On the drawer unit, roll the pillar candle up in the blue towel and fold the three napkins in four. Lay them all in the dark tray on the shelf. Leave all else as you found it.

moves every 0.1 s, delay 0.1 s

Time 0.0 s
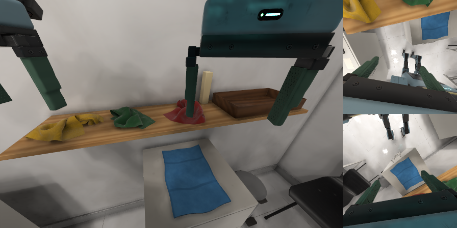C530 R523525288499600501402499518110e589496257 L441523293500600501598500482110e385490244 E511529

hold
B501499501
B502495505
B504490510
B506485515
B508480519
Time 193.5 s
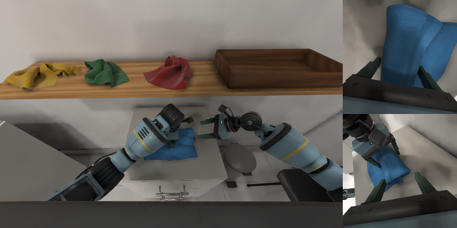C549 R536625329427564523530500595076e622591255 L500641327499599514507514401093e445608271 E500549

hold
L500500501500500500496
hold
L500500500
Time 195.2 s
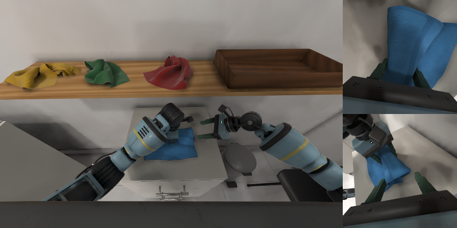C549 R536625329427564523530500595076e622592255 L500640328499599514507514401062e445607271 E500549

L500500501500500500495
hold
L500500500500500500495
hold
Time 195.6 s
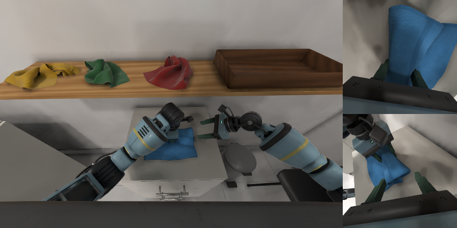C549 R536625329427564523530500595076e622592255 L500640328499599514507514401052e445607271 E500549

hold
L500501500500500500495
hold
hold
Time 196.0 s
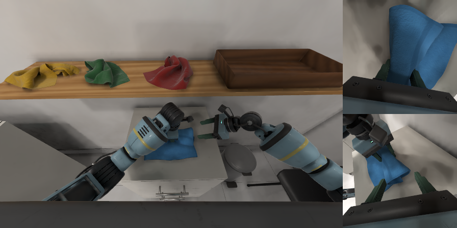C549 R536625329427564523530500595076e622592255 L500640328499599514507514401046e445607271 E500549

hold
L500497498507500500495
L500493495514500501500
L499493494517500501500
L500495496516500501505
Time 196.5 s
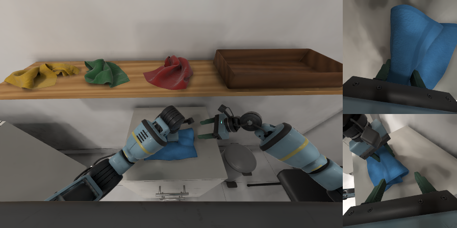C549 R536625329427564523530500595076e622591255 L500639327498597524506524403046e443609269 E500549

L500497497516500501500
L500497496516500501500
L500497496516500501500
L500497496515500501500
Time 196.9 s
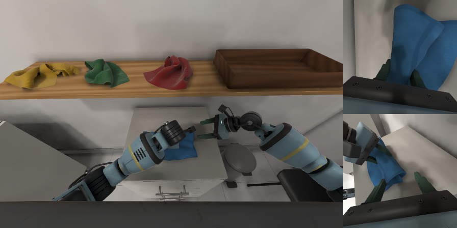C549 R536625329427564523530500595076e622592255 L500638325497588547506547412046e437613264 E500549

L500498496515500501500
L500499496516500501500
L500500496516500501500
L500499496516500501500
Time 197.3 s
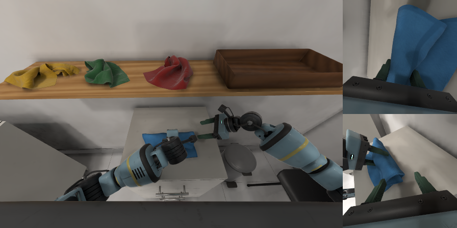C549 R536625329427564523530500595076e622591255 L500637323495572569505569428046e432616259 E500549

L500499496516500501500
L500499496516500501500
L500500496515500501500
L500500496513500501500
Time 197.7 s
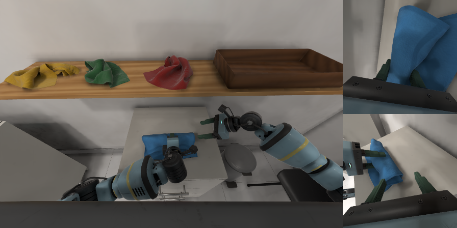C549 R536625329427564523530500595076e622591255 L500637322495556582504583444046e430618256 E500549

L500500498508500500500
L500500499503500500500
hold
hold
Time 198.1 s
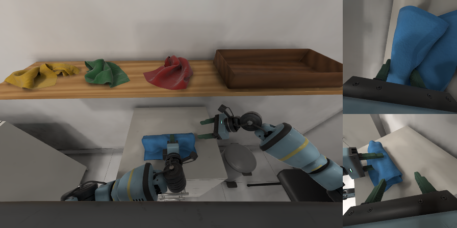C549 R536625329427564523530500595076e622592255 L500637321494545589503589455046e429619254 E500549

L500501500
L500502501500500500514
L500499502
L500495501500500500515e500498505
L500495492e499500502
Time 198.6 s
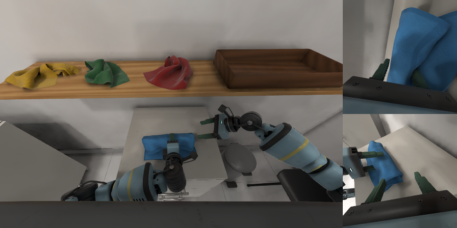C549 R536625329427564523530500595076e622592255 L500636322494544589503590456059e429619254 E500549

L500491484499500501504
L500487479
L500487480499500500510
L500491487494500499500
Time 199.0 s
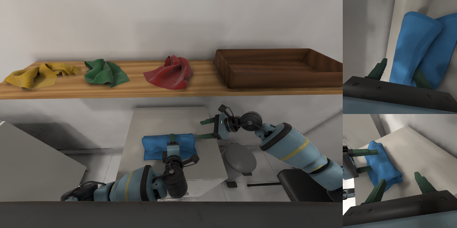C549 R536625329427564523530500595076e622591255 L500631315494545589502589455074e428619253 E500549

L500494494489500499509
L500495498487500500500
L500495498487500500509
L500495497487500499500
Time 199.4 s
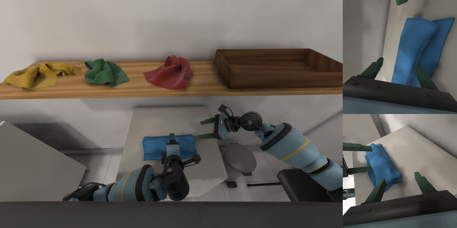C549 R536625329427564523530500595076e622591255 L500629312495557582503582443086e430619253 E500549

L500495496487500499509
L500495496487500499500
L500494497488500499500
L500496498492500500500
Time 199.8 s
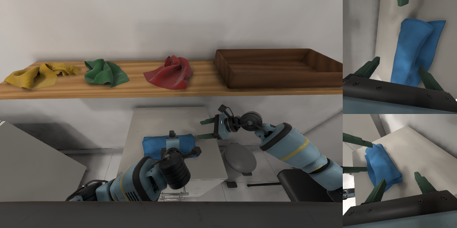C549 R536625329427564523530500595076e622591255 L500626310496573568505568427104e435618255 E500549

L500499500
hold
hold
L500504504496501497503
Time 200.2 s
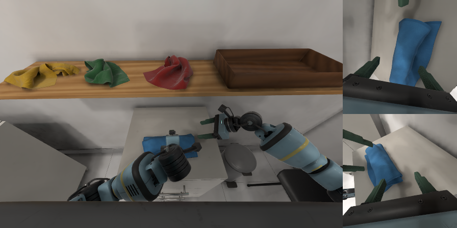C549 R536625329427564523530500595076e622591255 L500626310496577564505564423104e436618256 E500549

L500508509491503494504
L500510511489504493500
L500510511489504492500
L500510510489505492500
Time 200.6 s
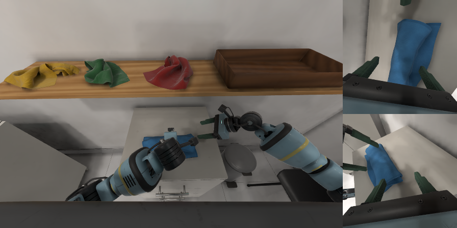C549 R536625329427564523530500595076e622591255 L500628313504583556506555417108e435618256 E500549

L500510509489504493500
L499512507489502496500
L500514505488501498500
L500515503488500499500
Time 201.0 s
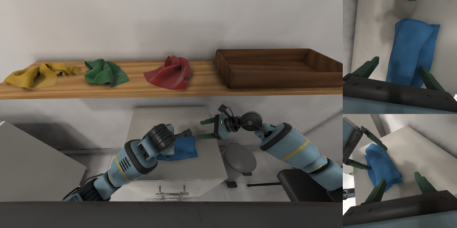C549 R536625329427564523530500595076e622591255 L500634317515591538506538408108e435617257 E500549

L500515502489500500496
L500512502489500500500
L500508502490500499500
L500504500493500499500
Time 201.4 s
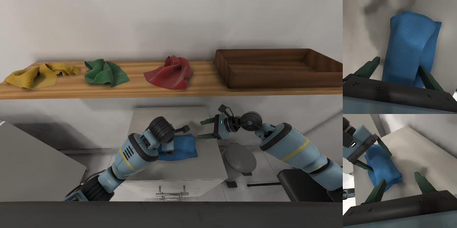C549 R536625329427564523530500595076e622591255 L500639318516596524506523403104e437616259 E500549

L500502500
hold
hold
hold
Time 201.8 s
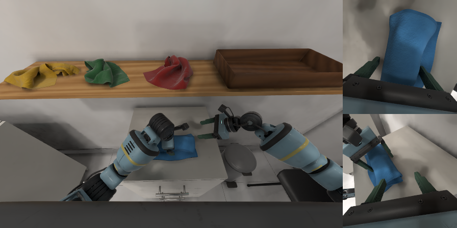C549 R536625329427564523530500595076e622591255 L500641318516597518507517402104e438616260 E500549

hold
L500499500500500500495
L500499499
L500499499500500500495
hold
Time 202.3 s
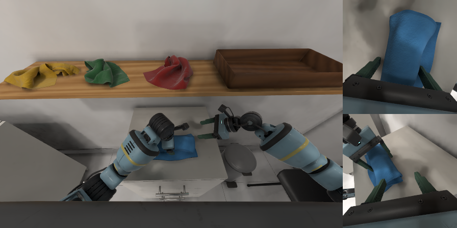C549 R536625329427564523530500595076e622591255 L500640318517597518507517402094e438616260 E500549

L499499499500500500495
hold
L500499499500500500495
hold
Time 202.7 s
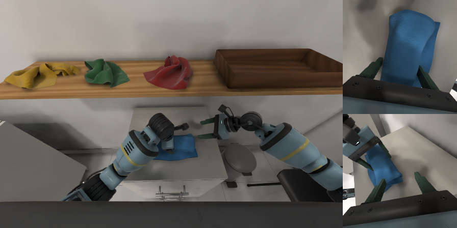C549 R536625329427564523530500595076e622591255 L500640318517597518507517402084e438616260 E500549

L501500499500500500495
hold
L500500500500500500495
hold
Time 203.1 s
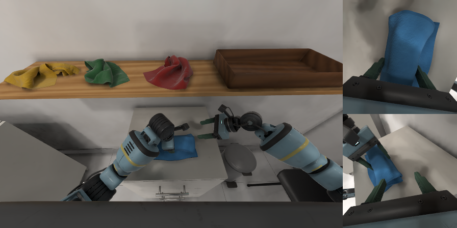C549 R536625329427564523530500595076e622591255 L500640317517597518507517402074e438616260 E500549

L500500500500500500495
hold
L500500500500500500495
hold
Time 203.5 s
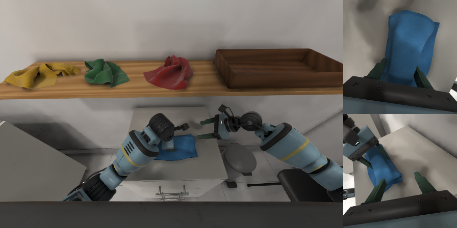C549 R536625329427564523530500595076e622591255 L500640317517597518507517402065e438616260 E500549

L500500500500500500495
hold
L500500500500500500495
hold
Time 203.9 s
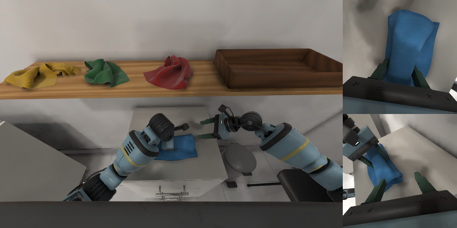C549 R536625329427564523530500595076e622591255 L500640317517597518507517402055e438616260 E500549

L500500500500500500495
hold
L500499500500500500495
hold
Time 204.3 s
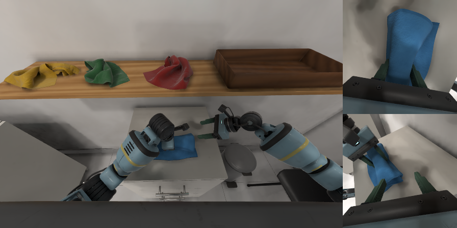C549 R536625329427564523530500595076e622591255 L500640317517597518507517402047e438616259 E500549

L500499501501500500495
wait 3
L500500500500500500495
hold
hold
L500496497504500501500
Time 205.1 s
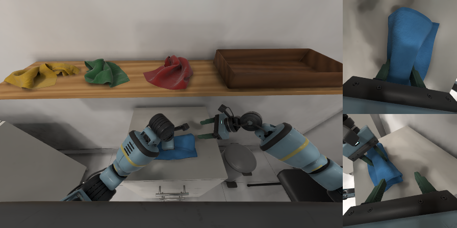C549 R536625329427564523530500595076e622591255 L500640317517597519507518402046e438616259 E500549

L500493494510500501500
L499494494514500501500
L499495496515500501500
L500496497515500501500
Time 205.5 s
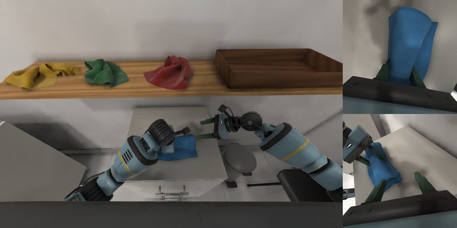C549 R536625329427564523530500595076e622591255 L500638316515593534506533406046e434618255 E500549

L501497496515500501500
L500498496516500501500
L500498496516500501500
L500498496516500501500
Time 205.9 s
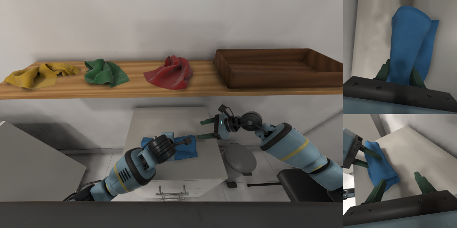C549 R536625329427564523530500595076e622591255 L500637314514584552505552415046e430620251 E500549

L500499496516500501500
L500499496516500500500
L499499495516500501500
L500499496516500501500
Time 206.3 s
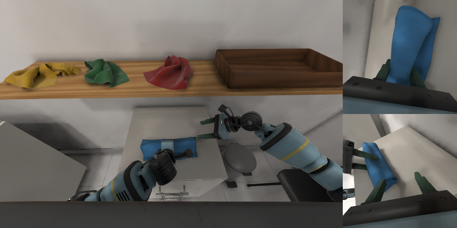C549 R536625329427564523530500595076e622591255 L500637313513569571505571430046e425622245 E500549

L500500496516500501500
L500500496515500501500e492501492
L500500496513500501500
L499499498508500501500
